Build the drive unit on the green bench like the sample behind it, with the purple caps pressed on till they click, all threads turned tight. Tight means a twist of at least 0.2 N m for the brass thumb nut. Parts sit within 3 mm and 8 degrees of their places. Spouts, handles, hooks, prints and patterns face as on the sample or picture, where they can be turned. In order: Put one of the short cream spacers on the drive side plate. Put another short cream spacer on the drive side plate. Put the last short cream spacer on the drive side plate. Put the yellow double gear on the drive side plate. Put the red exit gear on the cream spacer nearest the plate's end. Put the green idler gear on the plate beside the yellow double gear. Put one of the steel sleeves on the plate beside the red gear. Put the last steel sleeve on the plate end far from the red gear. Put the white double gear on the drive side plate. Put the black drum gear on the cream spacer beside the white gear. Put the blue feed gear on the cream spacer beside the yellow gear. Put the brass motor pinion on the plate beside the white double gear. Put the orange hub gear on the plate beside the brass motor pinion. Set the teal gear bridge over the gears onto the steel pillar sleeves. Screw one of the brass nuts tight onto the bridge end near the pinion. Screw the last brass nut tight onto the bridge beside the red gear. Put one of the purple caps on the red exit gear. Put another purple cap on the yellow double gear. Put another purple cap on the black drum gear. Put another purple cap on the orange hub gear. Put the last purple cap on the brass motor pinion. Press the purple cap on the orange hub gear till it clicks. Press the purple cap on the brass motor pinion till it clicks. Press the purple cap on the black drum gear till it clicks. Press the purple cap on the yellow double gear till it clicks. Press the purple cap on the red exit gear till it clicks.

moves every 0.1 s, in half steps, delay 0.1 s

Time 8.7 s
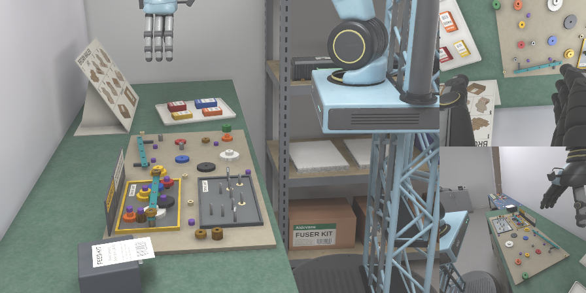C522 R451585658500600500495500400152t500408676i530590678m500590678r470590678e552461644

hold
B495500500
B482500500
B466500500
B457500500
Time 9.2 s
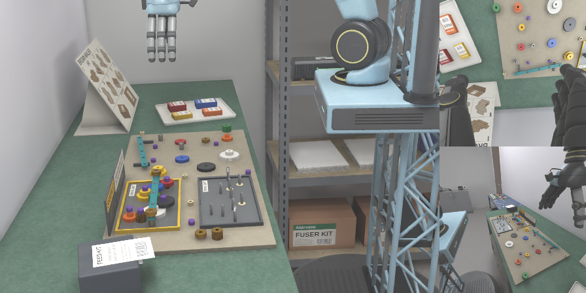C522 R455585658500600500495500400152t500408676i530590678m500590678r470590678e554461644

B459500500
B469500500
hold
hold
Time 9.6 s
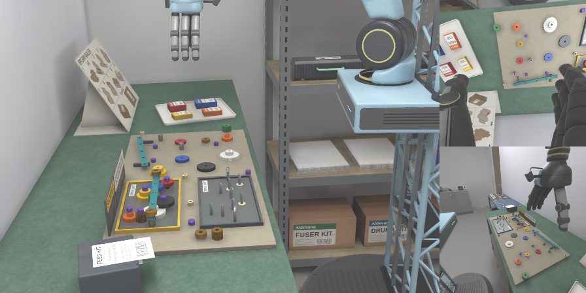C522 R471584657500600500495500400152t500408676i530590678m500590678r470590678e571461643

hold
hold
hold
hold
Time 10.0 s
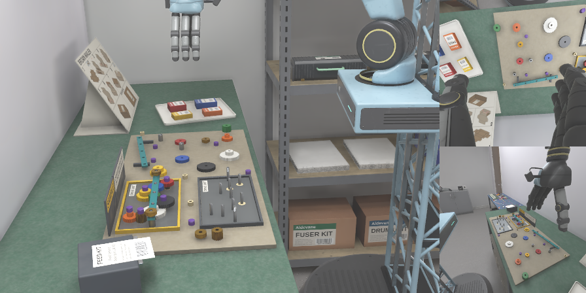C522 R471584657500600500495500400152t500408676i530590678m500590678r470590678e571461643

hold
Ri500502499r500502499
Ri500511495r500511495
Ri500517491r500517491
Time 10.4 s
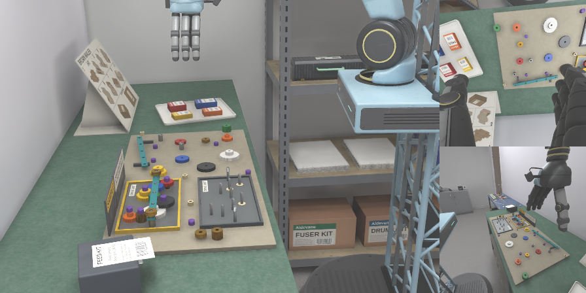C522 R471585657500600500495500400152t500408676i530591678m500590678r470591678e571461643

Ri500523487r500523487
Ri500521487r500521487
Ri500518487r500518487
hold
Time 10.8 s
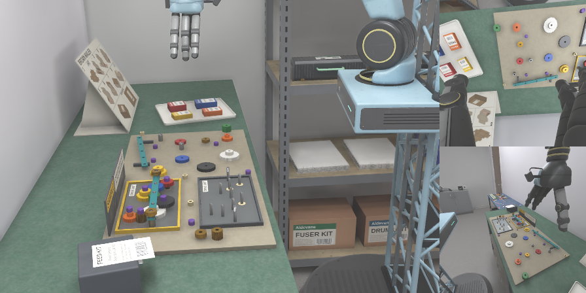C522 R471585657500600500495500400152t500407676i530618663m500590678r470618663e571461643

hold
Ri500504497r500504497
R498500500t500504500i500503497m500497500r500503497
R496502502t500507500m500493500
R492506504t500509500m500491500
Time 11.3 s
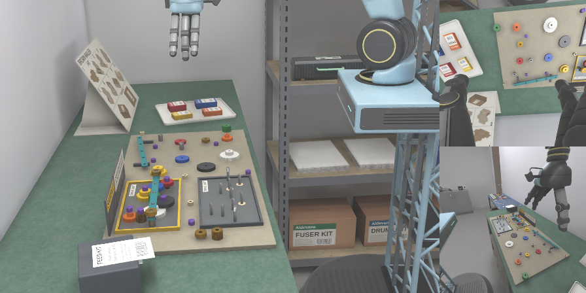C522 R470585657500600500495500400152t500410676i530624657m500588678r470624657e571461643

R486508503t500510499m500490499
R482512505t500510499m500490499
R478516507t500508500m500490500
R475518509t500507500m500490500
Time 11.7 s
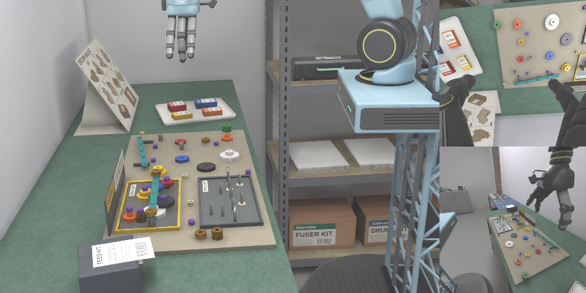C522 R467587658500600500495500400129t500422676i530625657m500575678r470625657e568463645

R474520506498500500500t500506500m500489500
R474522506t500507500m500489500
R474524506t500507500m500489500
R476528507t500508499m500489500
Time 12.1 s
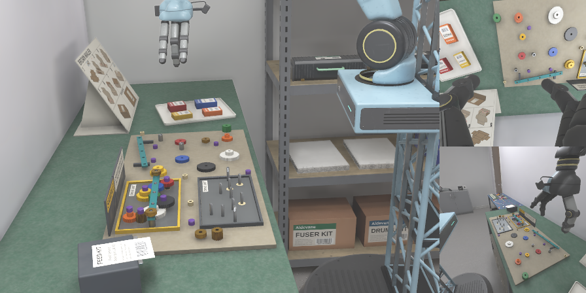C522 R461591660500600499495499400109t500429676i530625657m500562678r470625657e562466648

R476528507t500508500m500488500
R475530509t500509500m500488498
R475532509t500509500m500488493
R476532507500500502500t500509500m500489488
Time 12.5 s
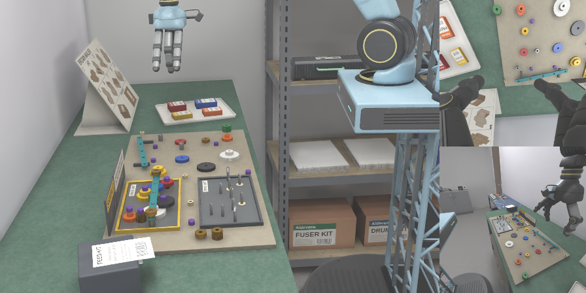C522 R456597661501600499495499400086t500438676i530625657m500547677r470625657e556470651

R474532506498500502500t500509500m500490485
R476532507t500509500m500490489
R476532507t500510496m500490494
R474530506t500510491m500490498
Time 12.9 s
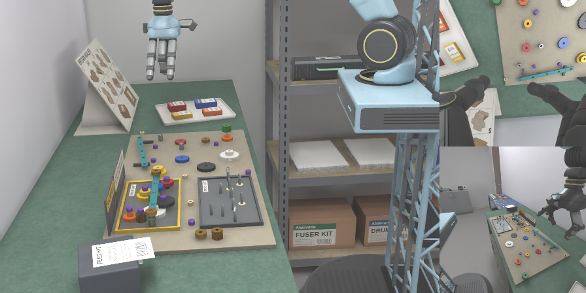C522 R451604663500600498495498400062t500448676i530625657m500533661r470625657e549474654

R476532507t500511486m500490499
R476532507t500510485m500495500
R476530507t500510490m500495500
R476528507t500509495
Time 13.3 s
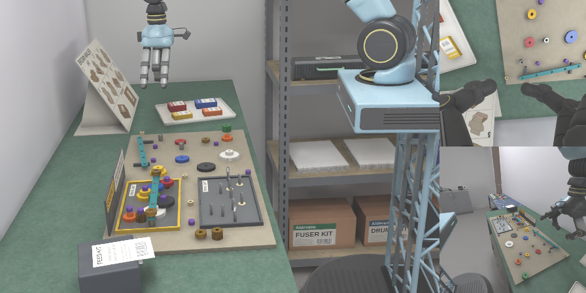C522 R445611664500600498495498400037t500463661i530625657m500523660r470625657e543479657

R476528507498500500500t500507499
R473526508t500506500
R475524509t500505500
R476520507t500506500
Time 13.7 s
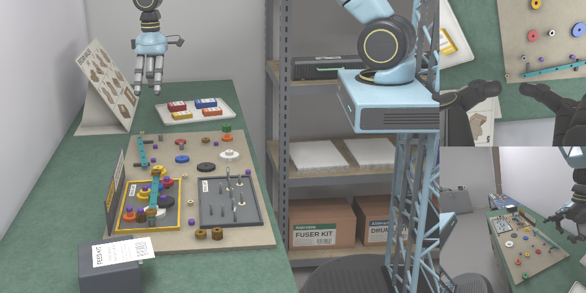C522 R440617666500600497495497400026t500471658i530625657m500520660r470625657e537485659

R476518507
R476516507t500501500m500499500
R478514505t500502499i500496503m500494498r500496503
R484510503500500502500t500502500i500500501m500501500r500500501
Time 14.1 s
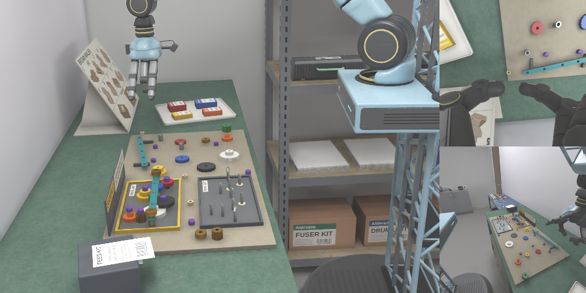C522 R435621667500600497495497400021t500475658i530625657m500520660r470625657e532489661

R490506503t500502499i500499501m500498499r500499501
R494502504t500501500i500502498m500503501r500502498
hold
hold
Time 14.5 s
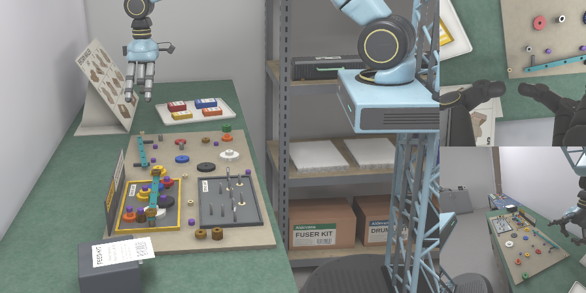C522 R432622668500600497495497400019t500477657i530624657m500519660r470624657e530491661

hold
R498502500500502500500
R496508500500504500500
R494518500500508500500
R492528502500512500500
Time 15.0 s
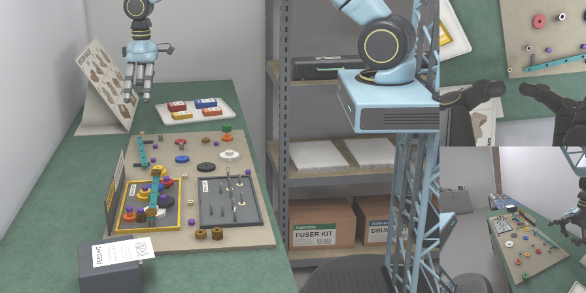C522 R432623668500600497493497400020t500477658i530624657m500520660r470624657e529492661

R490540501500516500500
R488548503500518500500
R486554503500520500500
R486556501500520500500
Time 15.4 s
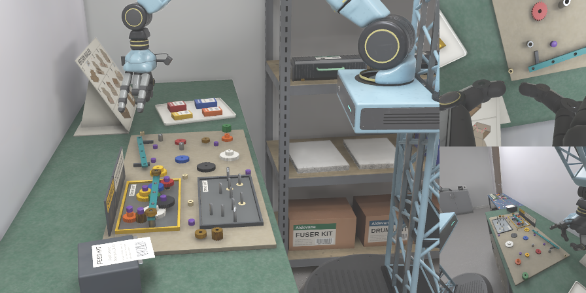C522 R429632669500600497481497402020t500477658i530624657m500520660r470624657e525496661

R486556501500518502500
R488554501500518502500
R488548501500516500500
R490542501500514500500
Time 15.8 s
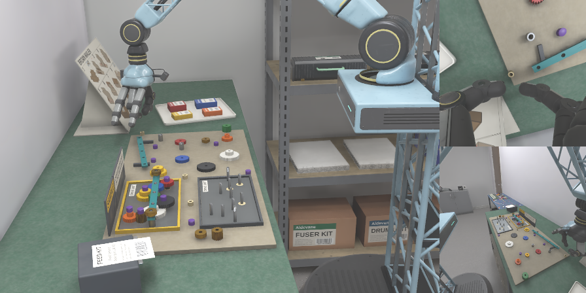C522 R426643669499600496468496405020t500477658i530624657m500520660r470624657e518503661

R492530502500510502500
R496518502500506502500
hold
R500502500
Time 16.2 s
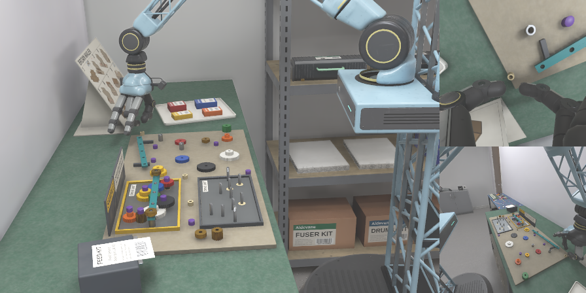C522 R425649669499600496461496408020t500477658i530624657m500520660r470624657e515508661

hold
hold
R500508500
R500516500
R500524502
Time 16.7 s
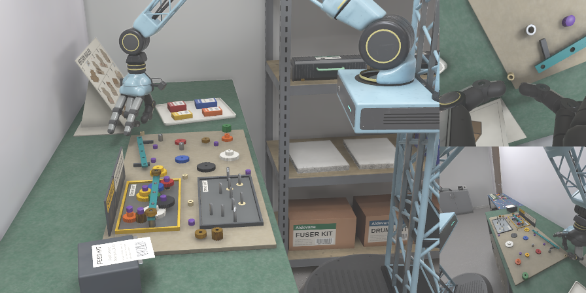C522 R425650669498600496462496408020t500477658i530624657m500520660r470624657e515508661

R500526500
R500524500
R500518500
R502512500
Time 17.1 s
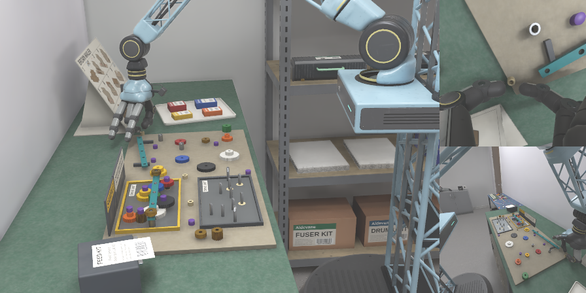C522 R425655669499600496462496408020t500477658i530624657m500520660r470624657e513511661

R502508500
hold
hold
hold
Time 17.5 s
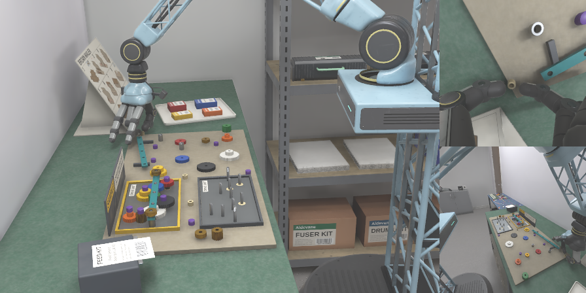C522 R425657669498600496462496408020t500477658i530624657m500520660r470624657e512512662

Rt500504500m500497500
Rt500505500m500495500
Rt500505500
Rt500504500m500495500
Rt500503500m500495500
Rt500503500m500495500
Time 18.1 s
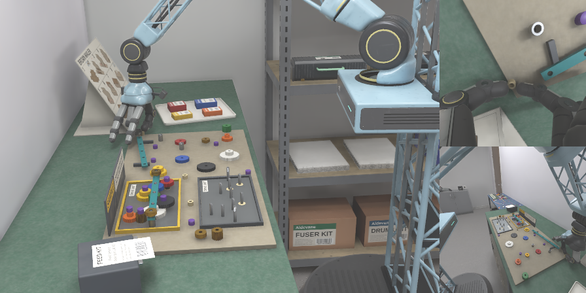C522 R425657669498600496462496408010t500482658i530624657m500515660r470624657e512512662

Rt500504500m500499500
Rt500500499i500499501m500498499r500499501
Rt500500499i500497503m500497498r500497503
Rt500501499i500495504m500495498r500495504
